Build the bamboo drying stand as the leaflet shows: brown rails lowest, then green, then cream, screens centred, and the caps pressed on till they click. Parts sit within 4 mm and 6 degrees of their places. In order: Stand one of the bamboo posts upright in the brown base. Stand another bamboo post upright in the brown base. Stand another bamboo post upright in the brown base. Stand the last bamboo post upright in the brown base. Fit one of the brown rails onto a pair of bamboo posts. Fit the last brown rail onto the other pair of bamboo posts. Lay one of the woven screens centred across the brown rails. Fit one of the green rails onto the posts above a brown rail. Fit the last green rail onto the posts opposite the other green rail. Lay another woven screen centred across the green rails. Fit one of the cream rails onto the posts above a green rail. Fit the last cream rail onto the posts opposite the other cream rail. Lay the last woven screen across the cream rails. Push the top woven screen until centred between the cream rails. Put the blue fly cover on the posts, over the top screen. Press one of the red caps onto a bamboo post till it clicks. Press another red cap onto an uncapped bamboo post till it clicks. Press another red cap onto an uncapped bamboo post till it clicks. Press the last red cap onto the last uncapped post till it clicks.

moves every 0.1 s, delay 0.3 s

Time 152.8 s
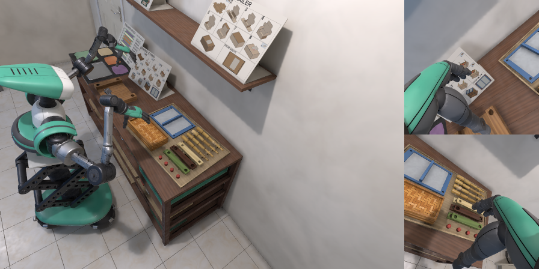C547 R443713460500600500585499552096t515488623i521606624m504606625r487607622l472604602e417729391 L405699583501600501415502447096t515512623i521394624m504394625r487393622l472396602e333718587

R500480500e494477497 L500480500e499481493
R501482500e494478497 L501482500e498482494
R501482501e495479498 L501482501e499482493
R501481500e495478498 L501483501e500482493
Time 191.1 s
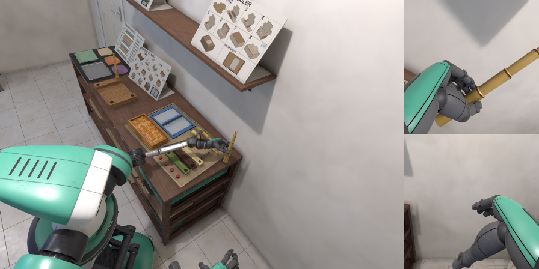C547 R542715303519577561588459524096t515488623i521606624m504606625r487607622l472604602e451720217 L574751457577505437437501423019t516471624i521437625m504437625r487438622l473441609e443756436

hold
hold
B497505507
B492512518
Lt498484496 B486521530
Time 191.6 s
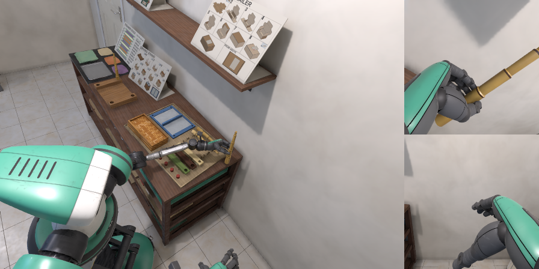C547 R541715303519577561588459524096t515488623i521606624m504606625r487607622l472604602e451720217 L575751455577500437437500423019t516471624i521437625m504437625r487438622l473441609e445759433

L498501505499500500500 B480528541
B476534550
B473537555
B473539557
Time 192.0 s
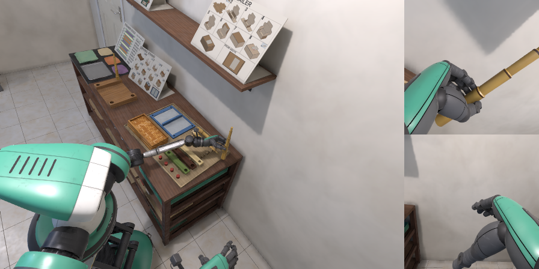C547 R541715312516576562587459528096t515488623i521606624m504606625r487607622l472604602e454720223 L568751466580501440440501420019t515471624i521437625m504437625r487438622l473441609e438759439

B473538555
B476534551
B479529543
B485522532
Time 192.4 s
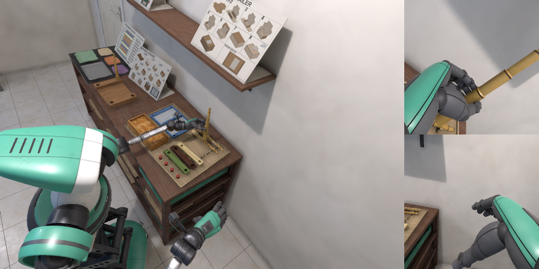C547 R533715349506577564582459541096t515488623i521606624m504606625r487607622l472604602e462720247 L537751505588500453453500412019t515471624i521437625m504437625r487437622l473441609e413759458

B491514519
B496507510
B497509512
B496517523
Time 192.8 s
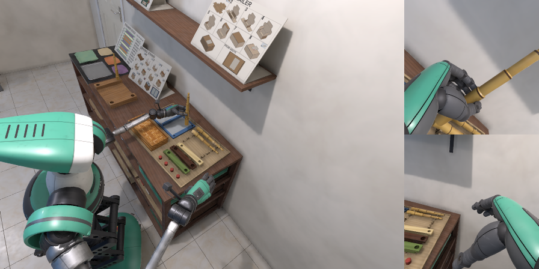C547 R523715378499577564576459551096t515488623i521606624m504606625r487607622l472604602e465720267 L507751533593500464464500407019t515471624i521437625m504437625r487437622l473441609e391759470

B493528536
B490537547
B488543555
B487545560
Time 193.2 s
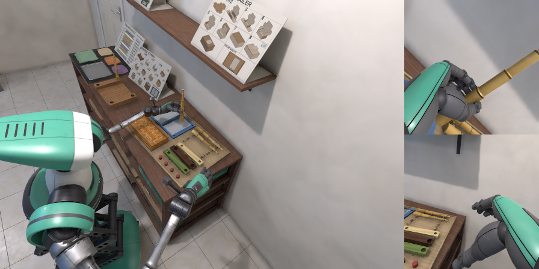C547 R521715386495576564574459554096t515488623i521606624m504606625r487607622l472604602e467720274 L498750540595501469469500405019t515471624i521437625m504437625r487437622l473441609e384759474

B487545560
B487543557
B489537549
B492529539
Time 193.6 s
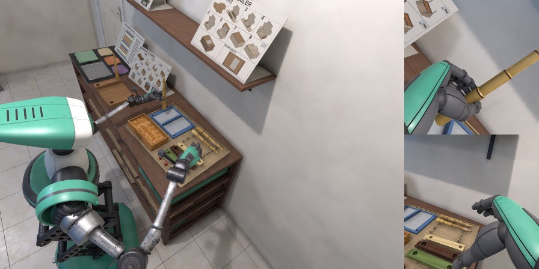C547 R508715423486577562565459565096t515488623i521606624m504606625r487607622l472604602e472720302 L461752571599500483483500401019t515471624i521437625m504437625r487437622l473441609e360759487

B495520526
Lt499483495i500508498 B498510513
B500509511
B502518523
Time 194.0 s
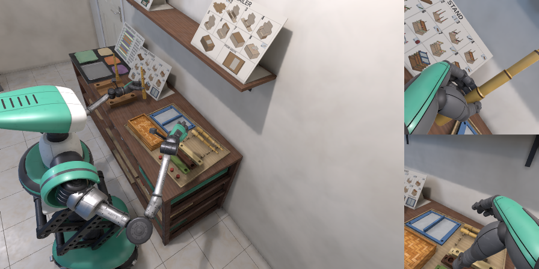C547 R490715453478577560555459573096t515488623i521606624m504606625r487607622l472604602e472720328 L424752594600500497497500400019t515471624i521437625m504437625r487437622l473441609e335759496

B503532539
B504543552
B503551562
B503555567
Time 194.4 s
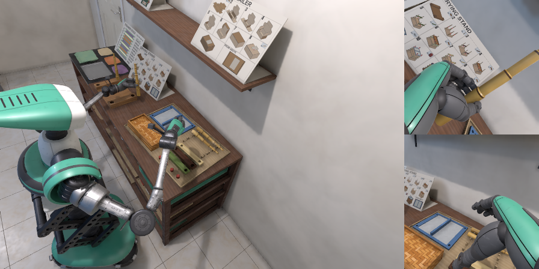C547 R487715459475576559552459575096t515488623i521606624m504606625r487607622l472604602e473720338 L415750597600500501501500400019t515471624i521437625m504437625r487437622l473441609e327759499

B503553565
B503548559
B502539549
B502528535
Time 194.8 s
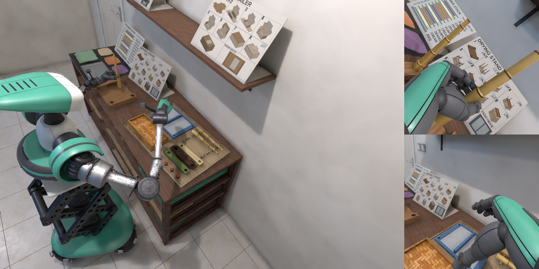C547 R463715500465577553538460583096t515488623i521606624m504606625r487607622l472604602e472720374 L367752623598500519519500402019t515471624i521437625m504437625r487437622l473441609e302759508

B502514518
hold
hold
hold
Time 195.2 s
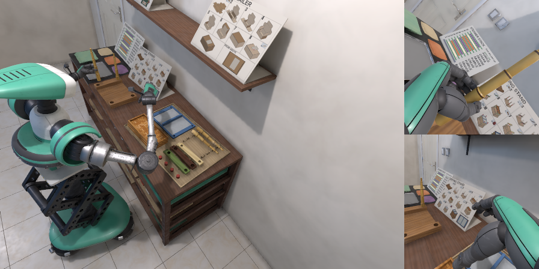C547 R439715527458577548525460588096t515488623i521606624m504606625r487607622l472604602e466720404 L327752635595500533533500405019t515471624i521437625m504437625r487437622l473441609e279759512

hold
hold
hold
hold
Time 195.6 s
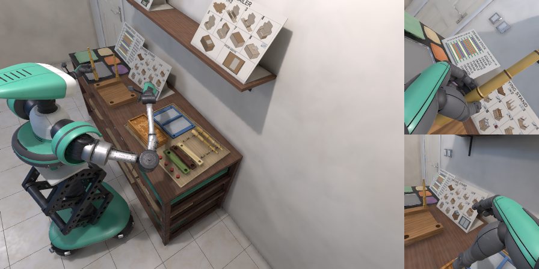C547 R439715527457577548525459588096t515488623i521606624m504606625r487607622l472604602e466720406 L326751634594500534534500406019t515471624i521437625m504437625r487437622l473441609e278759512

hold
hold
hold
L499506501500500501500
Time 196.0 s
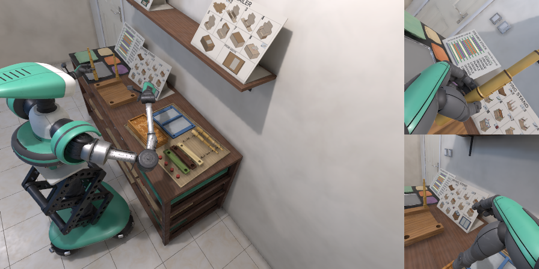C547 R439715528457577548525459588096t515488623i521606624m504606625r487607622l472604602e466720406 L325751635594500534534500406019t515471624i521437625m504437625r487437622l473441609e278759512

L499513502
L498521502501500502500
L498525502501499502500
L498522502
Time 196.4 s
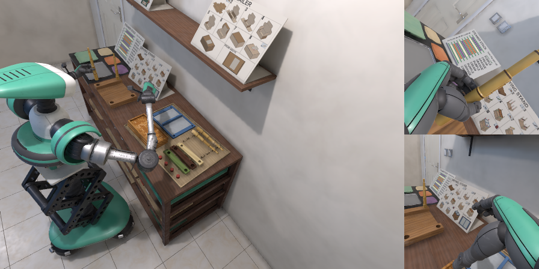C547 R439715528457577548525459588096t515488623i521606624m504606625r487607622l472604602e466720406 L326752635594501534534500406019t515471624i521437625m504437625r487437622l473441609e278759512

L499516501
L499508500
hold
hold
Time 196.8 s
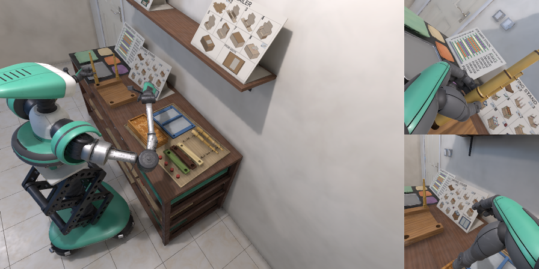C547 R439715528457577548525459588096t515488623i521606624m504606625r487607622l472604602e466720406 L325762636594502534534502406019t515471624i521437625m504437625r487437622l473441609e284762512

hold
L501501500500500501500
L502503499t500483495m500503499r501504499
L502504499
L501505500
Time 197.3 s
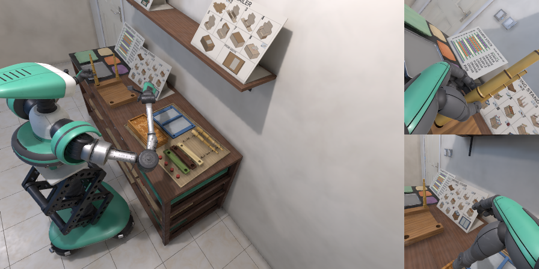C547 R439715528457577548525459588096t515488623i521606624m504606625r487607622l472604602e466720406 L325764636594502534534502406019t515471624i521437625m504437625r487437622l473441609e285762512

L500503500
hold
hold
L499506500
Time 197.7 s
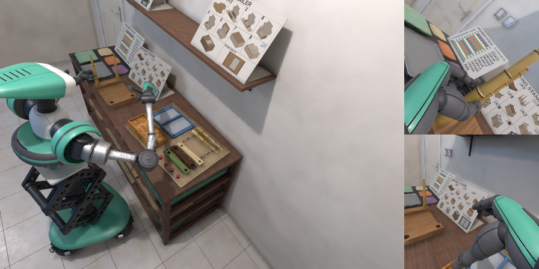C547 R439715528457577548525459588096t515488623i521606624m504606625r487607622l472604602e466720406 L326765636594503534534502406019t515471624i521437625m504437625r488437622l473441609e286763512

L499512500
L499516500
L499515500
L499510500
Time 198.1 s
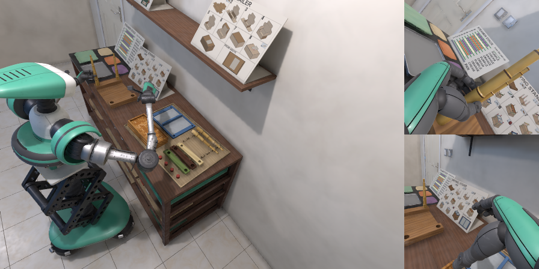C547 R439715528457577548525459588096t515488623i521606624m504606625r487607622l472604602e466720406 L326767636594503534534502406019t515471624i521437625m504437625r488437622l473441609e287763512

hold
hold
Lt500487496i500506498r500503499
Lt500496499i500502500m500501500r500501500
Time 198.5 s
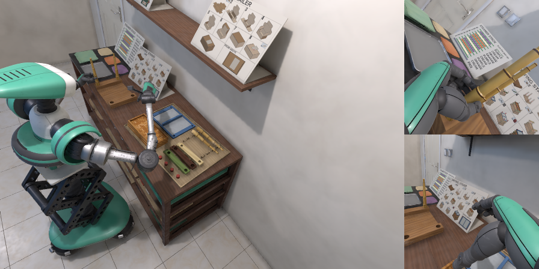C547 R439715528457577548525459588096t515488623i521606624m504606625r487607622l472604602e466720406 L326772636594503534534502406019t515471624i521437625m504437625r488438622l473441609e290764513

Lt500501500i500499500m500499500r500499500l500499500
Lt500501500i500499500m500498500l500498500
Lt500502500i500498500m500498500r500498500l500497500
Lt500502500i500498500m500497500r500497500l500497500
Lt499505500i500494500m500495500r500493500l500493500
Lm500495500r500493499l500490500
Ll500490500
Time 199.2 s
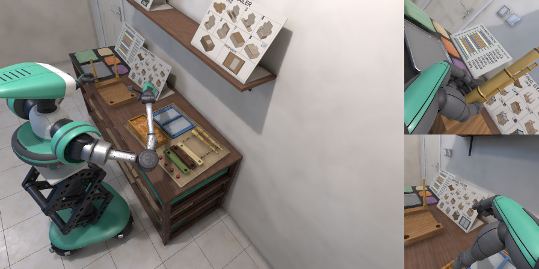C547 R439715528457577548525459588096t515488623i521606624m504606625r487607622l472604602e466720406 L326773636594503534534502406024t516473625i521435626m504435625r488436622l473439609e290764513

hold
hold
hold
L499499499
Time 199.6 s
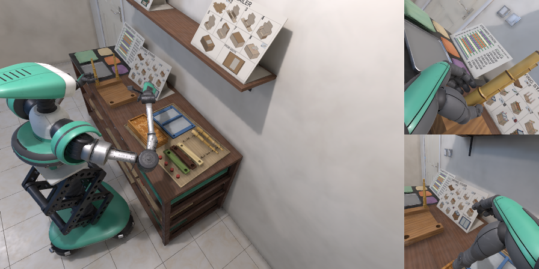C547 R439715528457577548525459588096t515488623i521606624m504606625r487607622l472604602e466720406 L326773636594503534534502406033t515477625i521429626m503429625r488429621l473428609e290764513

L491499497
L482497494
L475486491
L471475489500500501500t500498500i500501500m501501500r500502500l500502500
L466471488500499505500i500502500e460490486
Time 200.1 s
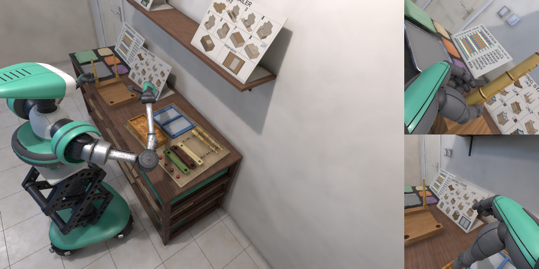C547 R439715528457577548525459588096t515488623i521606624m504606625r487607622l472604602e466720406 L324772635594503534534502406034t515478625i521429626m503429626r488428621l473427609e290764512

L460473487499498509500
L455482486498498513500m500501500
L451490486497497516500
L450496486497496518500
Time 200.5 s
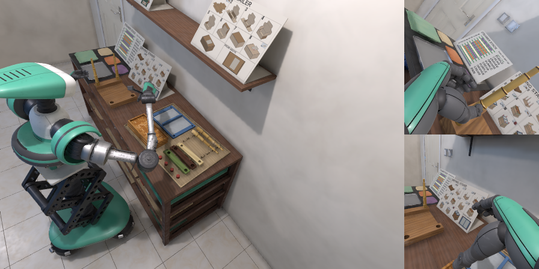C547 R439715528457577548525459588096t515488623i521606624m504606625r487607622l472604602e466720406 L312765631593506535535502406032t515477625i521430626m504430625r488430621l473428609e278762507

L449497486497496518500
L449498486497496518500
L449497487497496518500
L448497487497496518500e479479486
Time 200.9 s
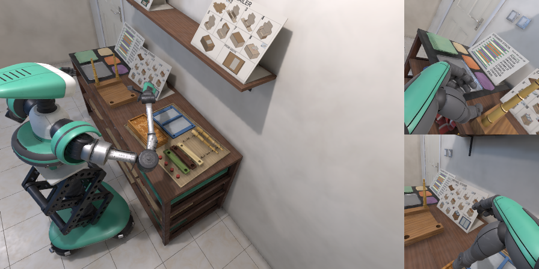C547 R439715528457577548525459588096t515488623i521606624m504606625r487607622l472604602e466720406 L289761624587530540540507408030t515476625i521431626m504431625r488430621l473428609e261753499

L448498487497496518500e482480486
L448498487498495518500e485483487
L449498488498495518500e487484489
L448498488497496518500e489484490
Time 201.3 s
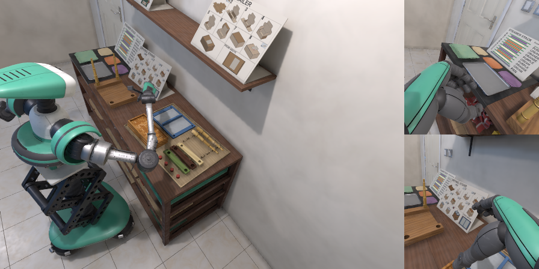C547 R439715528457577548525459588096t515488623i521606624m504606625r487607622l472604602e466720406 L269760619575550542542512410030t515476625i521431626m504431625r488430621l473428609e251745493

L448499488497496518500e490485492
L448501487497495517500
L448504487497495518500
L448505488497495518500
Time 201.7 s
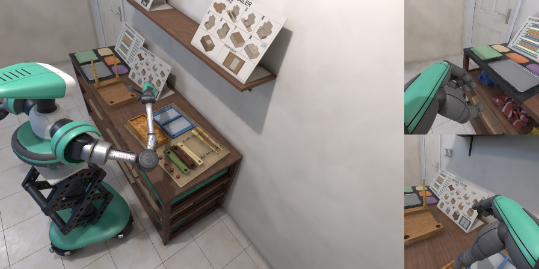C547 R439715528457577548525459588096t515488623i521606624m504606625r487607622l472604602e466720406 L247760613557569544544519412030t515476625i521431626m504431625r488430621l473428609e246738488

L449507488497495518500
L449509488498495518500e495491497
L449511488498495518500
L449513488497495517500
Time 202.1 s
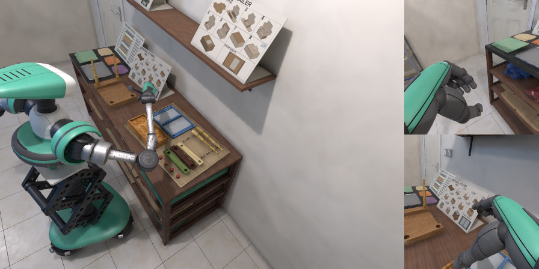C547 R439715528457577548525459588096t515488623i521606624m504606625r487607622l472604602e466720406 L222763606532584543544527414030t515476625i521431626m504431625r488430621l473428609e243734485

L450515489497495517500
L451516489498496517500
L453516490498496517500
L462514491498496514500
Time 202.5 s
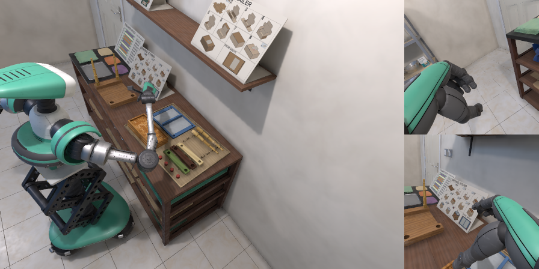C547 R439715528457577548525459588096t515488623i521606624m504606625r487607622l472604602e466720406 L200768600508591540542533416030t515476625i521431626m504431625r488430621l473428609e242731484

L473510494499497510500
L486505497499498505500
hold
hold
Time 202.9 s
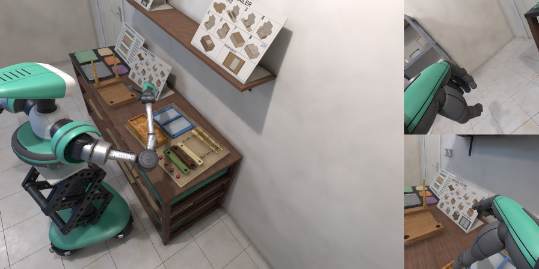C547 R439715528457577548525459588096t515488623i521606624m504606625r487607622l472604602e466720406 L182774595487592536539538416030t515476625i521431626m504431625r488430621l473428609e242731487

hold
hold
hold
B500494493
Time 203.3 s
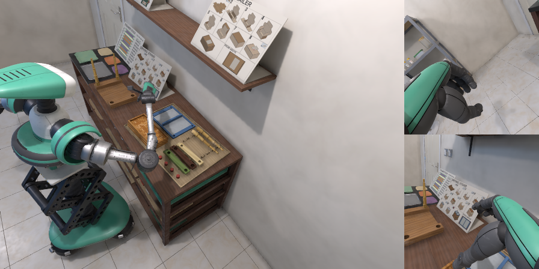C547 R439715528457577548525459588096t515488623i521606624m504606625r487607622l472604602e466720406 L179775594484592535539538416030t515476625i521431626m504431625r488430621l473428609e242731488

B499483481
B498470468
L504493497501500501500 B497460457
B496451447
B495445439
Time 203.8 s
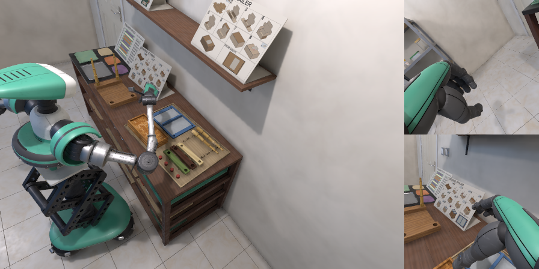C547 R444715523459577549528460587096t515488623i521606624m504606625r487607622l472604602e468720401 L188777598486593535536538415030t515476625i521431626m504431625r488430621l473428609e246731488

B495442436
B495442436
B495445439
L499500499 B496450445
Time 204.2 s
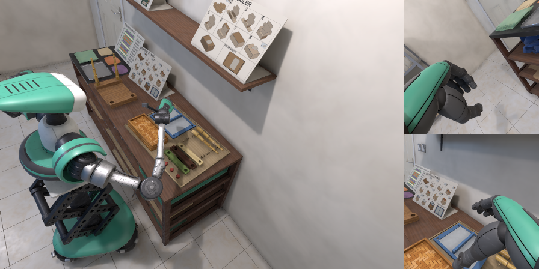C547 R472715490467577555541459582096t515488623i521606624m504606625r487607622l472604602e475720370 L230775605491592538522539410030t515476625i521431626m504431625r488430621l473428609e268731489

B497459454
B498469466
B499481479
B500490489
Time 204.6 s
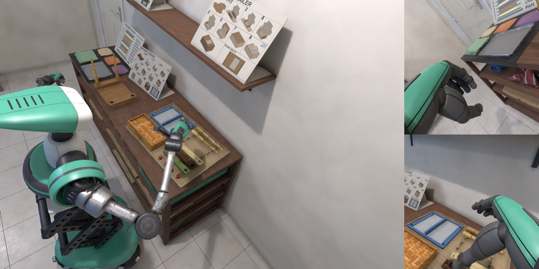C547 R494715456475577559553459574096t515488623i521606624m504606625r487607622l472604602e478720332 L272774606496592539508539408030t515476625i521431626m504431625r488430621l473428609e294731485

B504489487
B509478475
B513464460
B516453448
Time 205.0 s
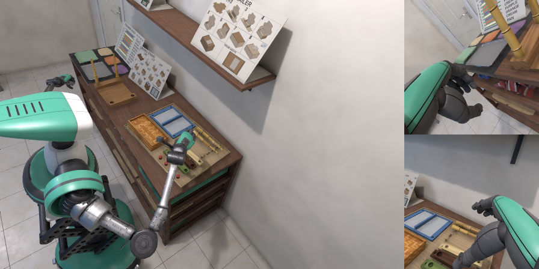C547 R502715439480577561558459570096t515488623i521606624m504606625r487607622l472604602e477720317 L291775604499592539502539408030t515476625i521431626m504431625r488430621l473428609e305731482

B519445439
B520441434
B520440432
B519443435
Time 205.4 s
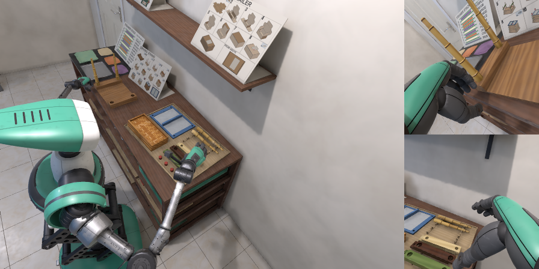C547 R519715412488577563566459563096t515488623i521606624m504606625r487607622l472604602e479720297 L330775602504592539490539408030t515476625i521431626m504431625r488430621l473428609e325731479

B517449443
B514458454
B511470467
B506485482
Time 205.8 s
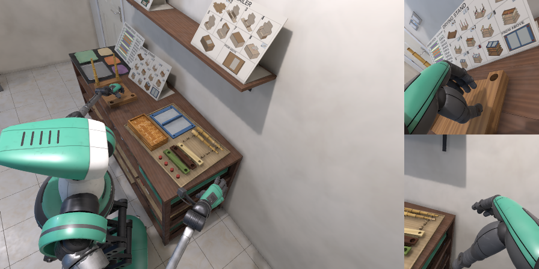C547 R536715372498577564576459551096t515488623i521606624m504606625r487607622l472604602e478720262 L382775591510592537475539411030t515476625i521431626m504431625r488430621l473428609e360731469

B505492489
B510489482
B520479467
B528469453
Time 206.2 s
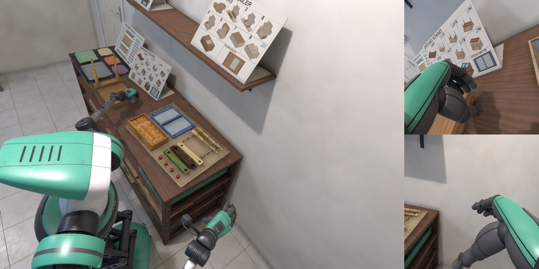C547 R544715345505576564581459543096t515488623i521606624m504606625r487607622l472604602e474720243 L412774579514592537466539414030t515476625i521431626m504431625r488430621l473428609e378731461

B535460441
B538455433
B540453429
B539453430
